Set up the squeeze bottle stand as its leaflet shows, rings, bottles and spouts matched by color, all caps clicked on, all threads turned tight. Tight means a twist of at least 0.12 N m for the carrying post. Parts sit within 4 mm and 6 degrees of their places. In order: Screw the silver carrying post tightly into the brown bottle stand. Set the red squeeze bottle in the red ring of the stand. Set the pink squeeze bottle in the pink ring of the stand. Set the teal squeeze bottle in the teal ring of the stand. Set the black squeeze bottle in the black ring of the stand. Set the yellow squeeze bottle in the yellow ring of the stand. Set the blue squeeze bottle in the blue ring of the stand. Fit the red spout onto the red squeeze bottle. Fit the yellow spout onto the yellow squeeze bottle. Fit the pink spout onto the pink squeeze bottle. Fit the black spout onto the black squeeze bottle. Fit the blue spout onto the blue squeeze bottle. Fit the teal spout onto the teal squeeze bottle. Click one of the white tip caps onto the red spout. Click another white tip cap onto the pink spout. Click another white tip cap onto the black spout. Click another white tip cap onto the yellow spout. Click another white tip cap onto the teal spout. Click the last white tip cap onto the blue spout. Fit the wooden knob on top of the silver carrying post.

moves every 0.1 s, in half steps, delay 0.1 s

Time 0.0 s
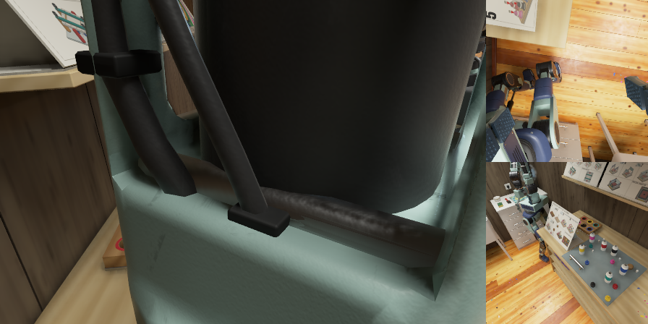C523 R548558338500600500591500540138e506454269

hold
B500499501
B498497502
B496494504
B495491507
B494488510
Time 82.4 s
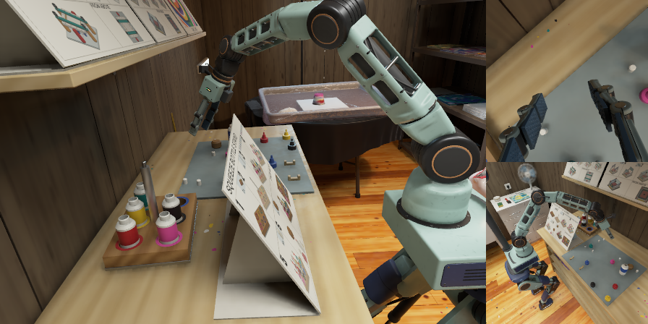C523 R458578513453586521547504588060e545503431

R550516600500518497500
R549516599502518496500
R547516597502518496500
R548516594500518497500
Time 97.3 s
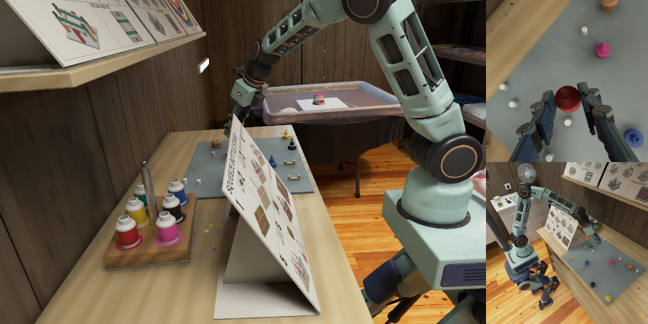C523 R483580505460586531562502578032e559491416

R458474407494500495500
R459476408494500495500
R459478405495500496500e497506455
R457482402498500497500
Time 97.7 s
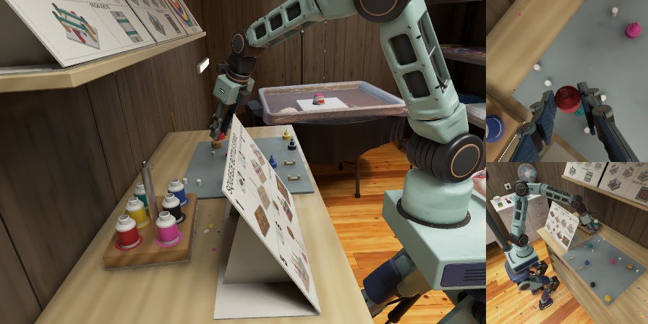C523 R474574484464589527563502577032e560491406

R460486403498502497500
R459490405
R458494404500500497500
R458498404502500499500
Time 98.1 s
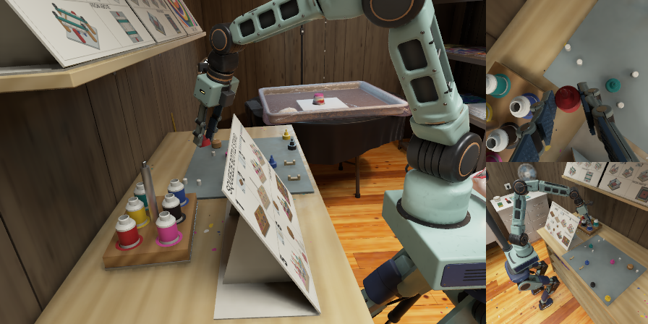C523 R465571463466590526564501577032e560492396

R460502403
R461506404502500503500e493522448
R460512403505500504500
R459516401506500505500
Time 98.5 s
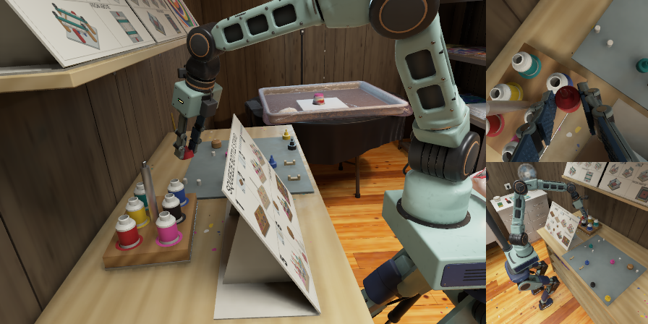C523 R456571441467590528565500576032e558497385

R458522407507498510500
R451526411508496511500
R442528416510496513500
R433528427511498514500
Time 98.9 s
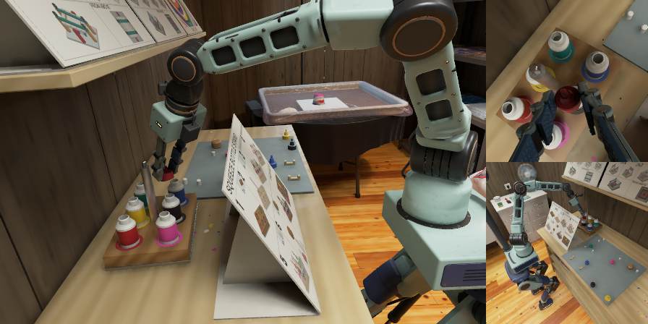C523 R446576420461586533564499577032e557503372

R431528437509498516500
R437524449508496514500
R448520464507496510500
R463512477505498506500
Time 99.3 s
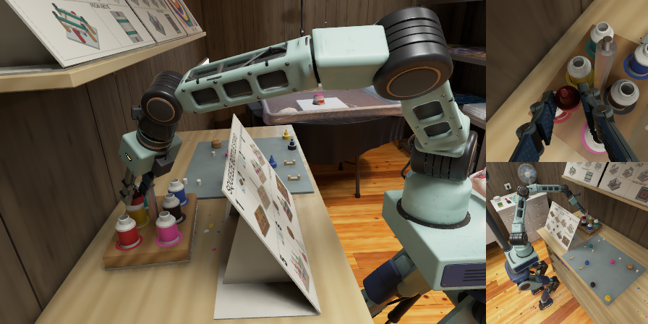C523 R432582406453579539563500578032e551515363

R478508487
R491504494500500503500
hold
hold
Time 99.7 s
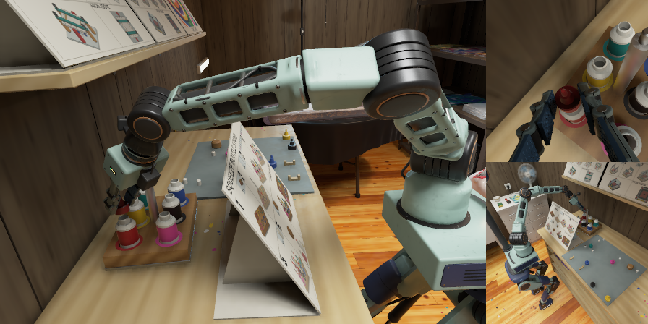C523 R426584402450577540562500578032e548520361

hold
R501510502503498500490
R503518500
R502524499
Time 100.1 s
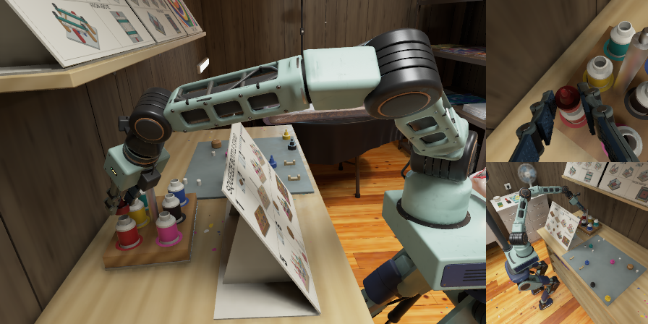C523 R427585403449576540562500579032e548520360

R500524500
R500522500
R500518500e497514490
R500520500e497514490
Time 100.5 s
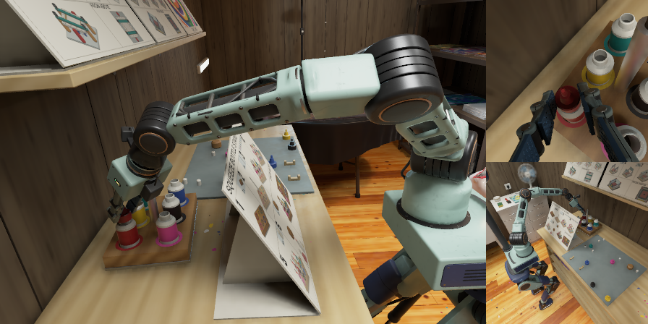C523 R427590403449576541562499579032e548521359

R500524500e497510492
R502530499e496510495
R502538499e493512498
R500538500e493510500
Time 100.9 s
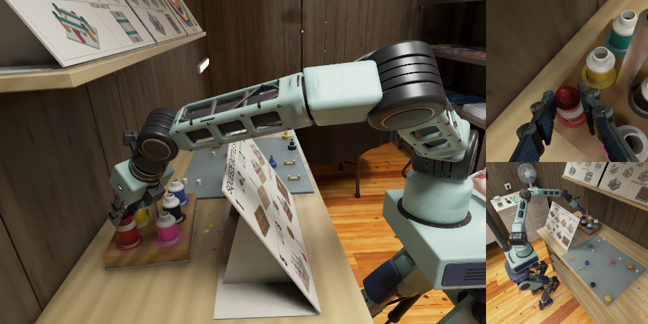C523 R427591403447575541562500579032e547523357

Re491508502
hold
hold
R502518499
R502502499498502494510
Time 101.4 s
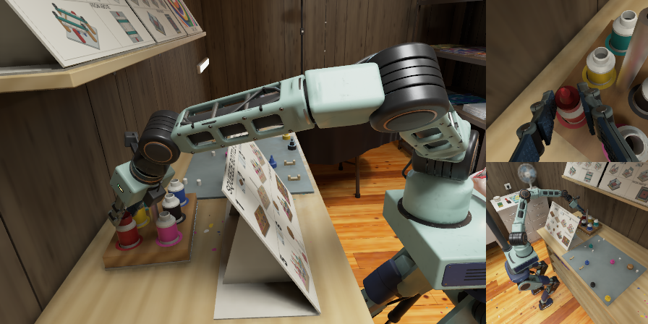C523 R427592403447574541561500579032e548524357

R500498500
hold
hold
R502498499
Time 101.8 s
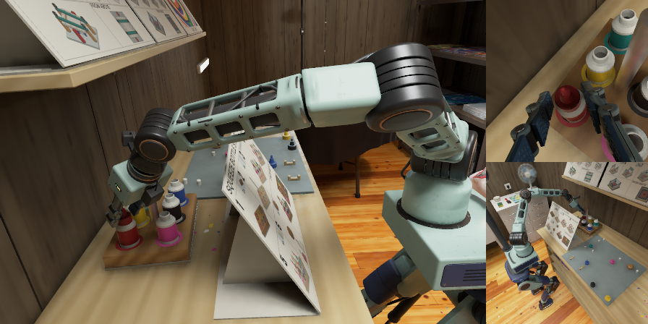C523 R427591402449575541562499578042e547523358

R505488496
R514474495
R527454500498500497500
R542438509496500495506
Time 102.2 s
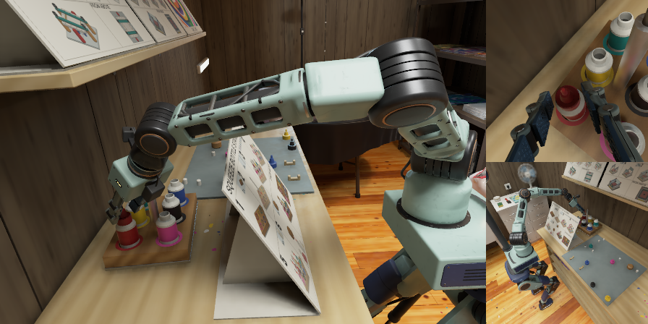C523 R428588402449576541562499578042e549521358

R553434535494500495500
R558446561492500493500
R557454580494498492500
R555462587494498492500
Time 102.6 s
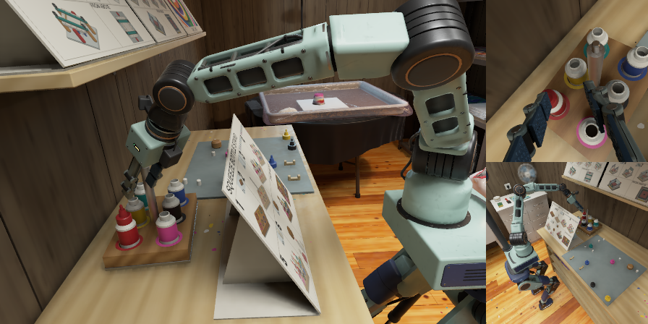C523 R439575409452579538562500579048e558508364

R551470589493498490500
R549476593494498489500
R546484595495498494500
R546492595496498495500
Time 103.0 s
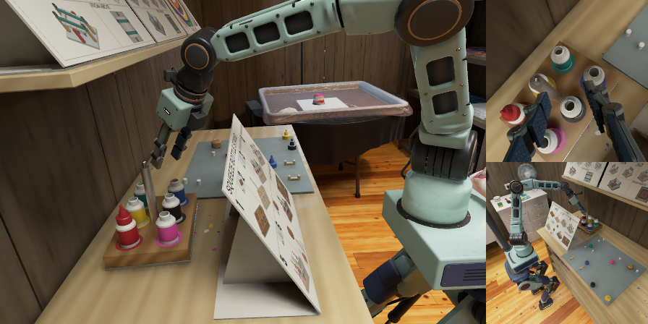C523 R450568429456584533560500580048e563497378

R547498600496498495500e510478550
R545502601e507482547
R545504597499498496500
R549506596
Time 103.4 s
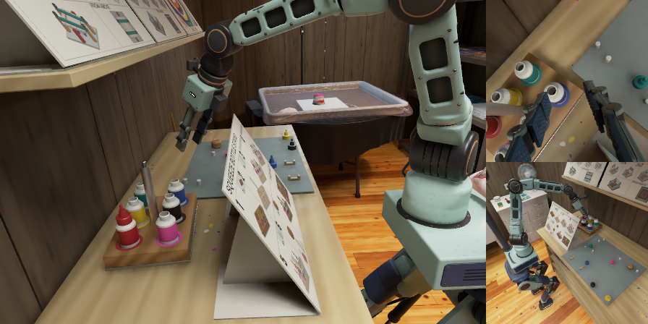C523 R460567451458586529558501581048e566491390

R551510595499498498500
R552512593
R554512592500498500500
R554516589
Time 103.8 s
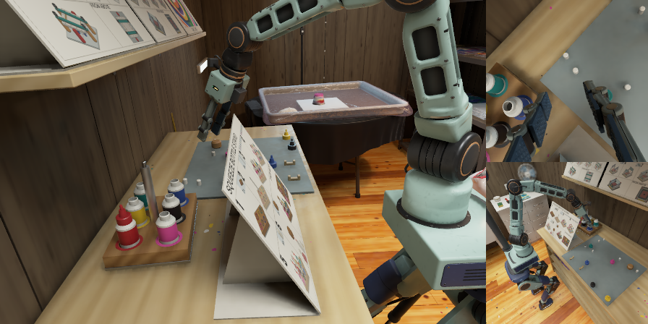C523 R470569469459587528557501582048e569487402

R558518591
R557522590501498502500
R557522587e495502536
R559522589501500502500e489504536
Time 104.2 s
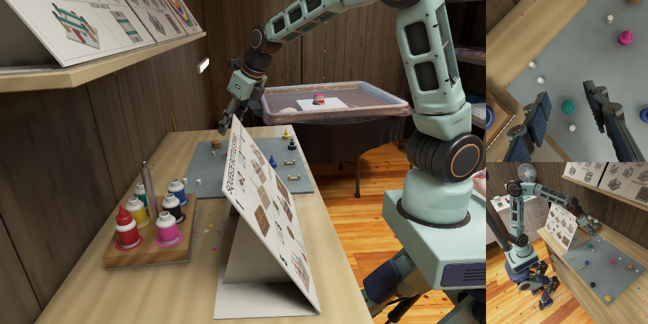C523 R484573492458586527555501583048e571486412

R557524587501498502500e488506541
R559526589503498500500
R559526589503498500500
R559524589
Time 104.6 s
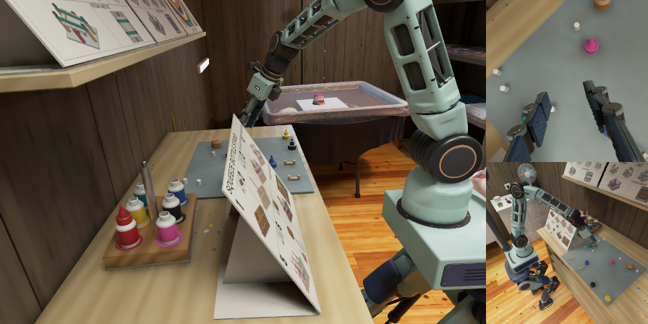C523 R497578511456586527554501584048e568487421

R559524589502498503500
R559526589
R559524589
R557524587503498500500e482530563
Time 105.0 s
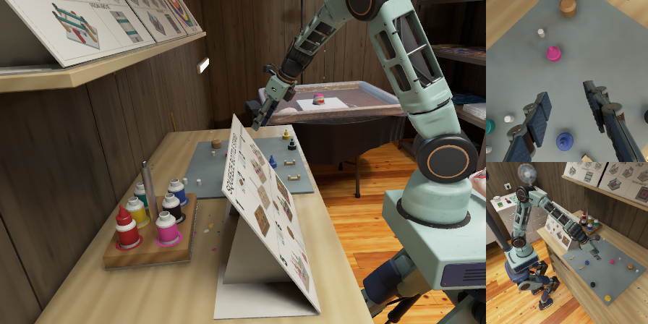C523 R509584531454585528553501585048e565491434

R559526589
R559526589
R559524589502498503500
R557524587
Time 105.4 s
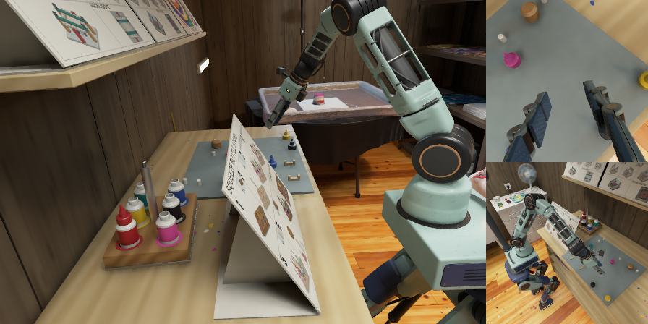C523 R522589551454584528552500585048e562499450

R558524584
R555524581503500500500
R547520570504498502500
R536516555e512538546
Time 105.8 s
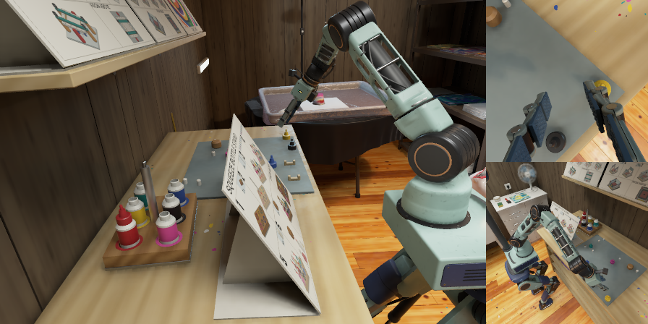C523 R535595570452583528551500586048e565509467

R524510539
R514506522
R507500510
hold
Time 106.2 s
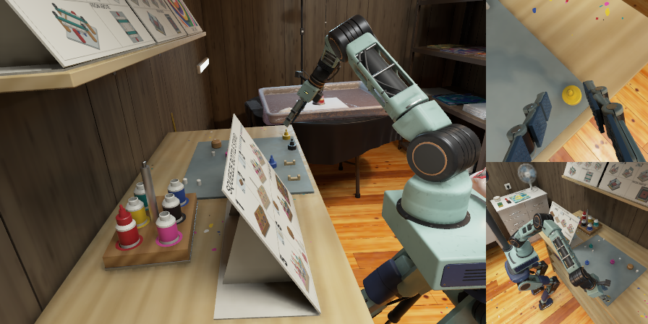C523 R541597579451583528550500587048e567516475

hold
R500500500
R500502500
R498510501
R497522502
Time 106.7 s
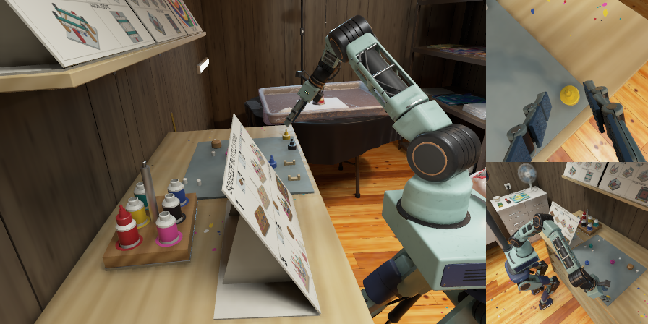C523 R541597579451583529550500586048e567516475

R494538505
R489550506
R486552505
R489544506
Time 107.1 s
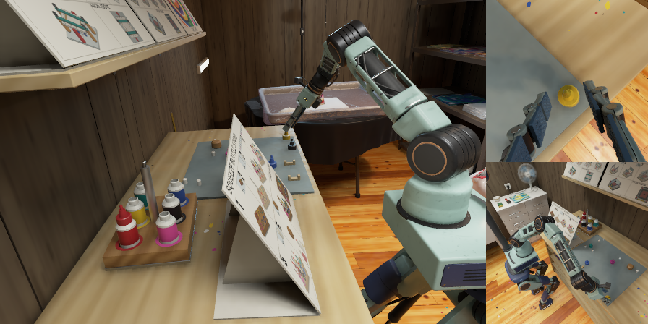C523 R539605580451583528550500586048e567519478

R492530503
R495518504
hold
R500502500
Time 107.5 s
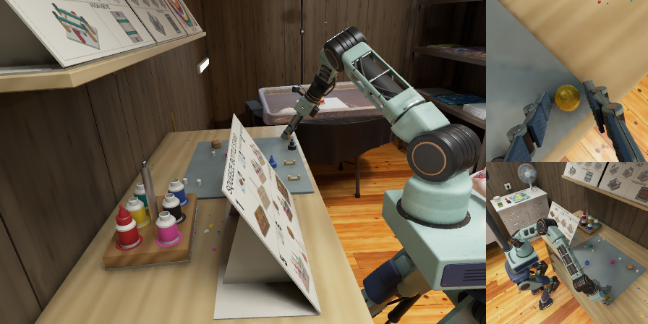C523 R538612581451583528550500586048e566522480

R500500500500500500481
hold
hold
hold
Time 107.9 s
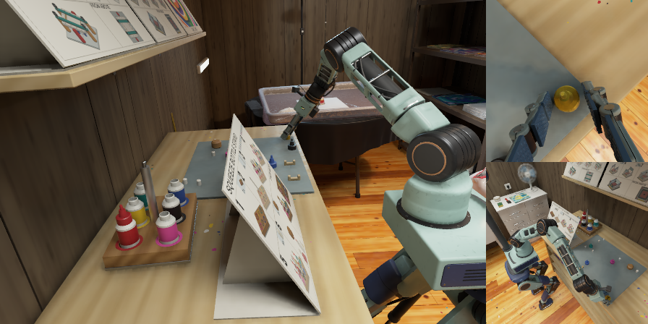C523 R538613581451583529550500586039e566523480

hold
hold
R496488495
R490474487
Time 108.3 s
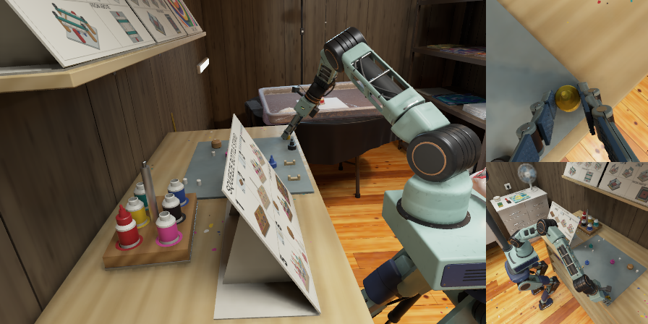C523 R538612581451583528550500586032e566523480

R477458470500498500500
R464450452498496501500
R451450434497494500500e478454444
R444456425499492498500e475452436
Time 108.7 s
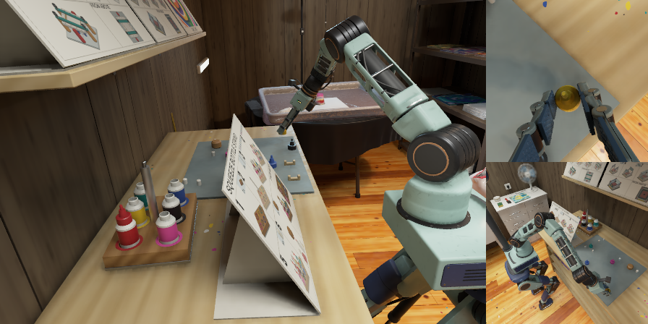C523 R532603573450582528549500587032e564516473

R436462418499492498500e481454434
R439466418497492500500e488458437
R439470418497492500500
R438470417497492500500
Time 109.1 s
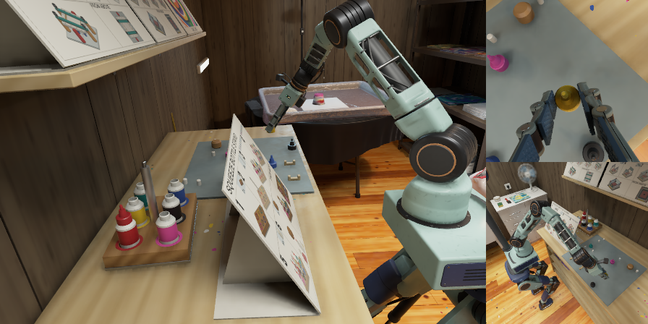C523 R518595555449583524544500590032e560505459

R435472416497492500500
R436472418497492500500
R439472418497492500500
R438472417498492501500
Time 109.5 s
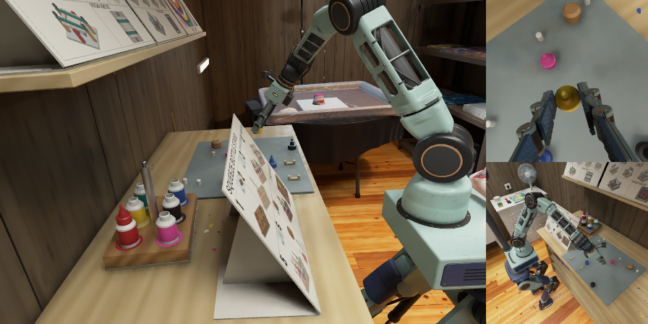C523 R506589539449583521539501592032e560497445

R437472415498492501500
R436472418499492498500
R436472418499492498500e503488453
R436472418497492500500e504490455
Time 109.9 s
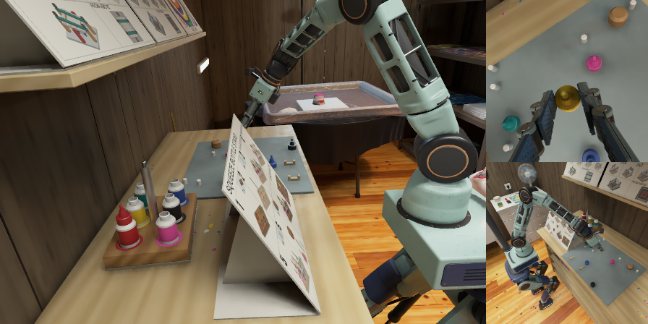C523 R490582518448584517533502594032e562492434

R438472417498492501500e506490461
R438470417498492501500
R437472415497492500500
R435472416497492500500
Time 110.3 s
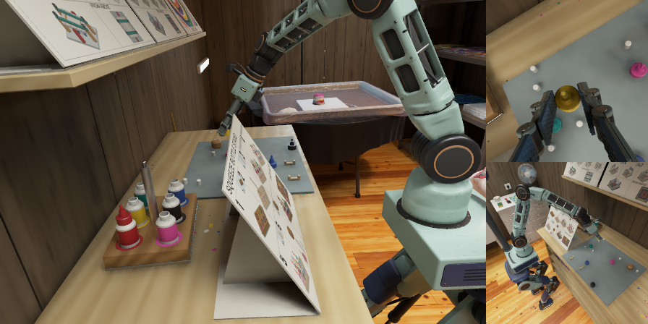C523 R477576499447584513528503596032e563490424

R436474418498492501500
R437474415498492501500
R437474415498492501500
R437476415498492501500
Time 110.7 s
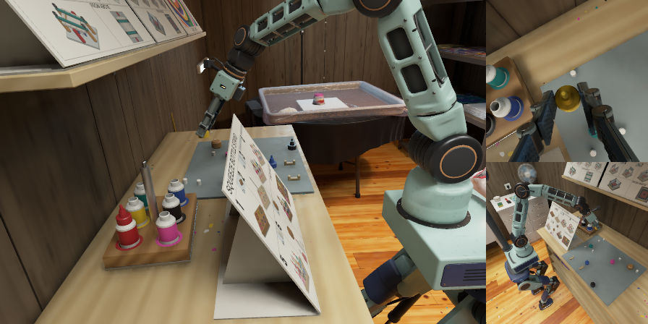C523 R463570481446584509522504597032e563489418

R435478416500492503500
R435482419501492504500e480510470
R432486416499492506500e477512470
R431492414500492507500
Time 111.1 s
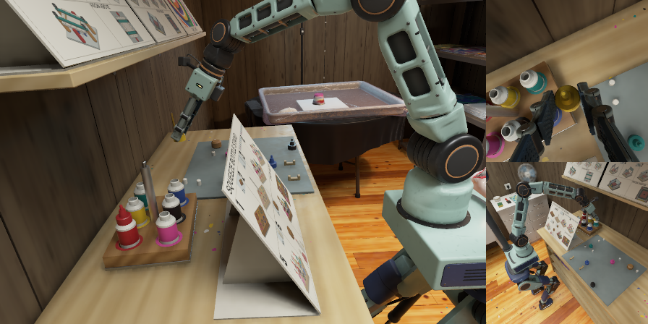C523 R448565462445583506516504599032e560491412

R431496417502492509500
R434502415500492507500
R435508413502492506500
R439518415503490508500
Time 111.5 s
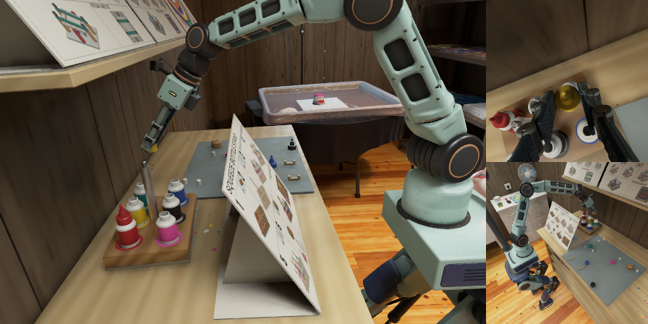C523 R433565443441580503511504599032e555494406

R451538421504490505500
R470556433504488499500
R485562454504488495500
R499558476502490493500
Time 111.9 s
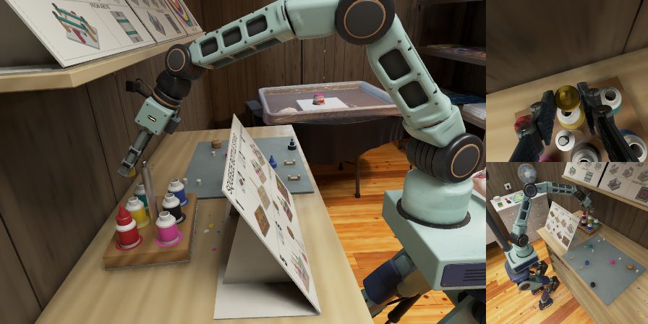C523 R424575427440580501502501600032e549499401

R506544491500492493500
R506528495501496494500
R504512499
R502504499
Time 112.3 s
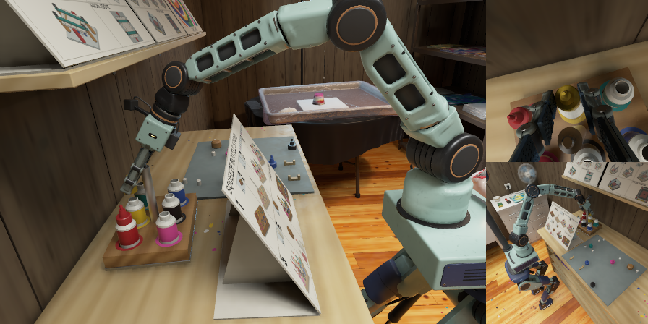C523 R425583424443582499498500600032e545501400

hold
hold
R502510499500500500490
R502522499499498498500
R502526499
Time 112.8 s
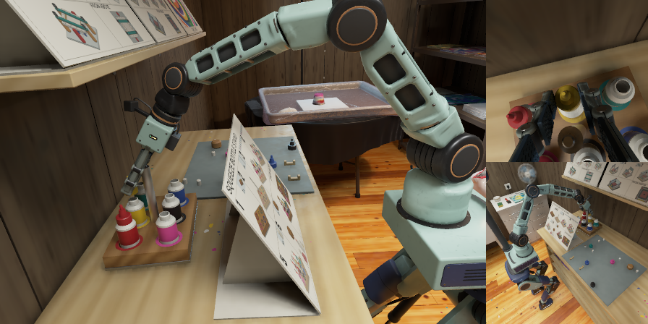C523 R425584424443582499498500600032e545501400

R500524500
R500522500e492506493
R500522500
R500522500
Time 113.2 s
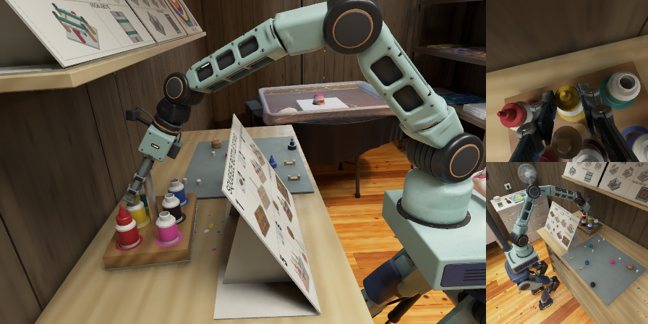C523 R425589424444583498497500600032e543502400

R503524500
R502534499
R502540499
R502542499
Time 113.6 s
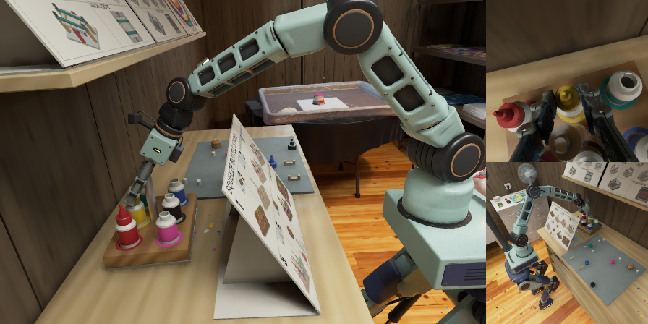C523 R425591424442581498497500600032e543502401

hold
hold
R502520499
R502502499500500493510
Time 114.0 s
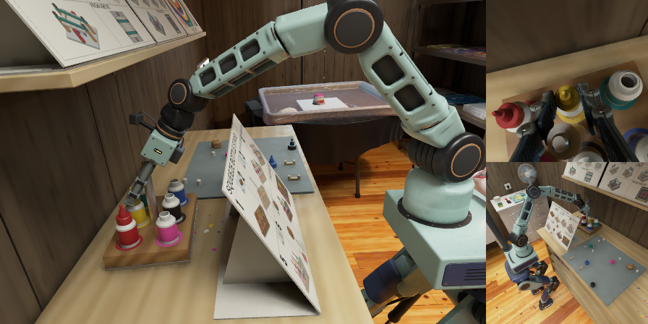C523 R425591424441581498497500600032e543502401

R502500499
hold
hold
R500496500
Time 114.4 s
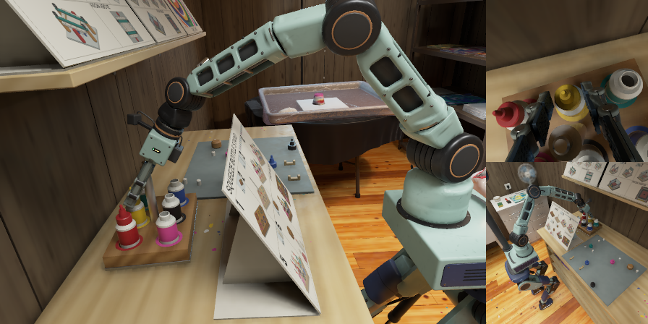C523 R425591424444583498497501600042e543503400

R506488501
R516478501
R538464501499498496500
R557452503500498490506
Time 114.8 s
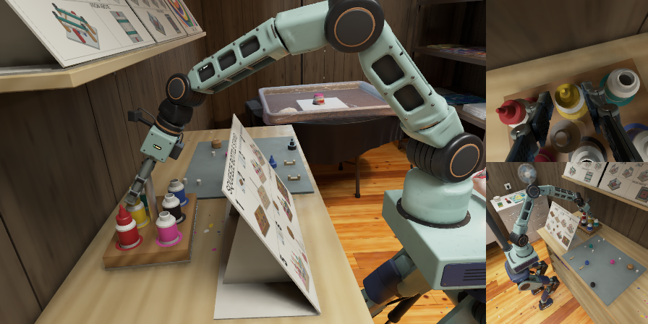C523 R427589424444583498497500600042e545501400

R569448509500502483500
R572452519496504475500
R567462543496508475500
R559474569496512478500
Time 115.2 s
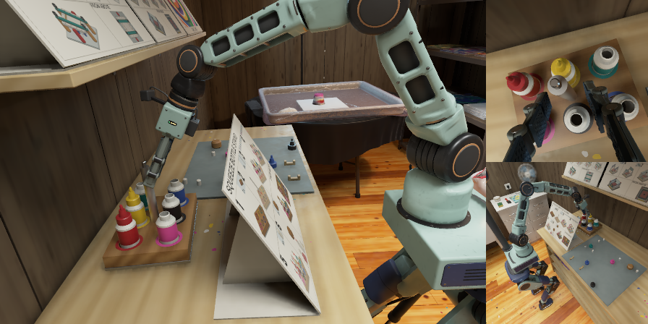C523 R441578426454589497498502600048e554495401

R549486586497514482500e494502519
R542496596497516490500e491504522
R537504597498516494500
R536508598499514496500
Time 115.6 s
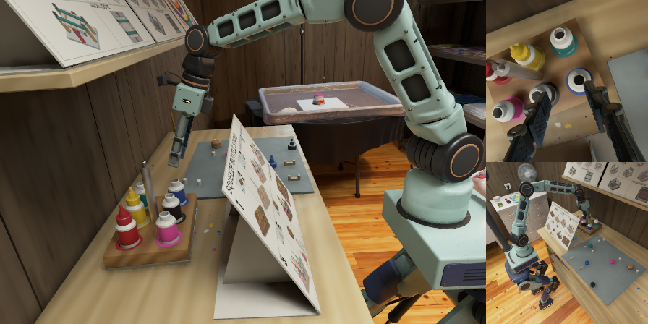C523 R452574444464593499508504600048e554494405

R535510601499514496500
R534512599499516496500
R533516598499516498500
R530518597500516500500
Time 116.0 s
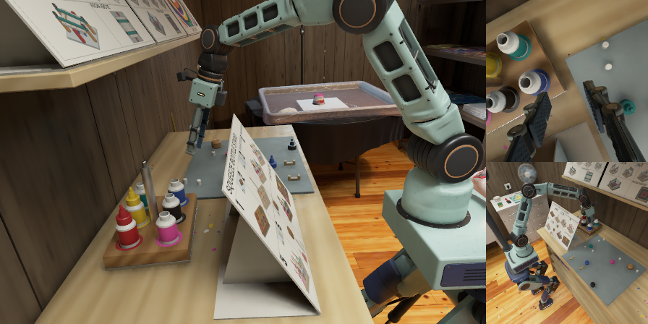C523 R460576466468595502520505598048e552495413

R529520598503516500500e479516528
R526526595503518500500
R526530595503518500500
R526530598504518502500
